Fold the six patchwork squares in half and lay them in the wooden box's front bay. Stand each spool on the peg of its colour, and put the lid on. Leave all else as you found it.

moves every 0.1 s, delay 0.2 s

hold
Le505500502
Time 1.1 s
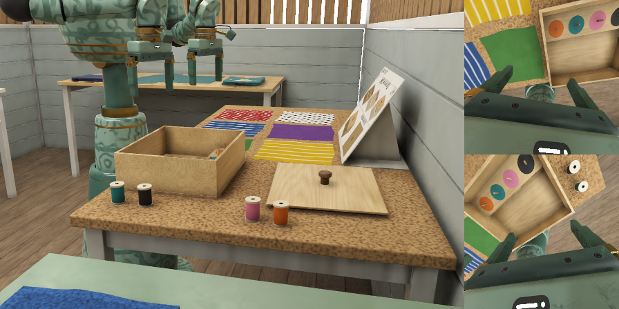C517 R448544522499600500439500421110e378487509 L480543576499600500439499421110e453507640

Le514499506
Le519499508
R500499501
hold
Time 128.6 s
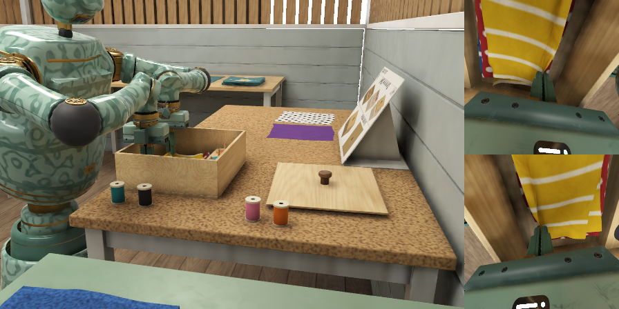C517 R444596518499600500598501480002e425546449 L453596561501600500402501520002e471547631

R504500499500497500500 L499500500500497500500
R503500499500497500500 L499500500
R502500499 L499500500500498500500
R502500500500498500500
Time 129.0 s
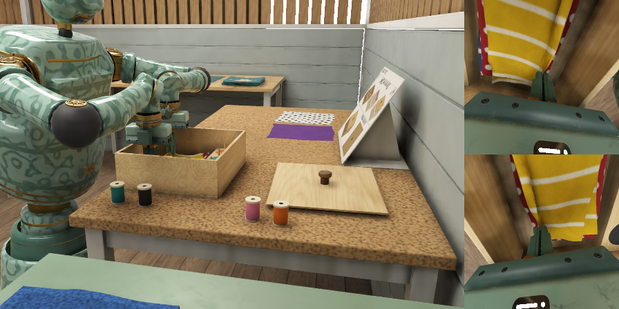C517 R446596517500600500599500484002e425547449 L453596561501600500401501515002e471547631

hold
R501500500
hold
hold
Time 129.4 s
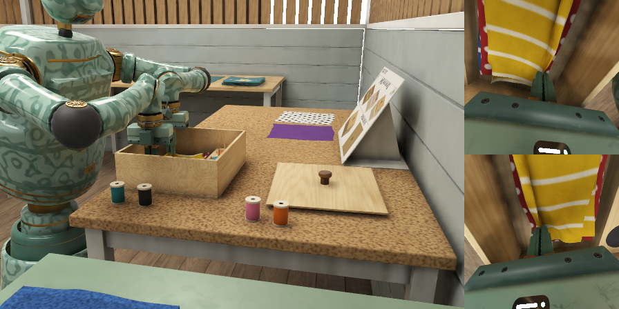C517 R447596517500600500599501487002e425547449 L453596561501600500401501514002e471547631

R499499500
L500499500
R501497500 L502497500
R503494499 L505494499
R506490498499501500500 L508490498
R508488498499502499500 L510488497499501500500
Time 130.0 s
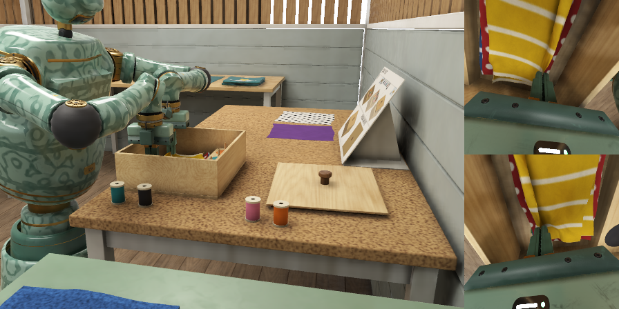C517 R448595517500600500599500487002e425547449 L454595561501600500401501514002e471547631

R509486498 L512486497499502500500
R509486498500502500500 L512486498
R510485497 L512486498500501500500
R510486497500502500500 L512486497500501500500e502494498
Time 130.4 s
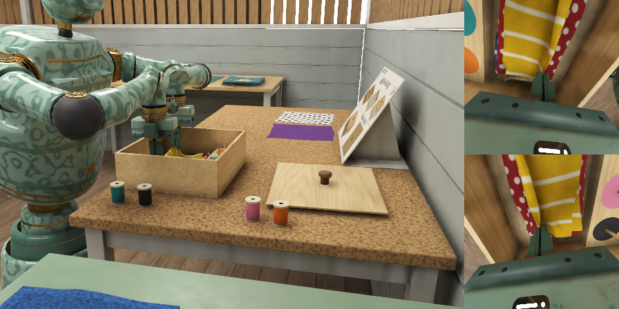C517 R451590516500600499599500485002e426543449 L458590560500600499401500516002e471544631

R509486498 L512486497500502500500e502495497
R509486498500501499500 L512486497
R510485498500502499500 L512486497500502500500
R509486498 L511486497
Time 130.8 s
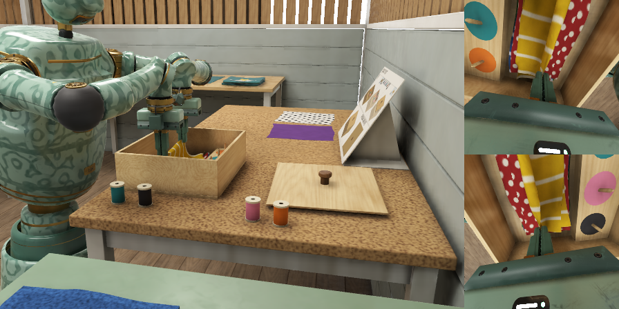C517 R455585515500600500598500482002e427539449 L464585558500600499402500518002e472541630

R509487498500502500500 L512487497500501500500
R510487498500502500500e502494503 L513487498500502500500
R510487498500502500500 L513487498
R509487497 L512486497500502499500
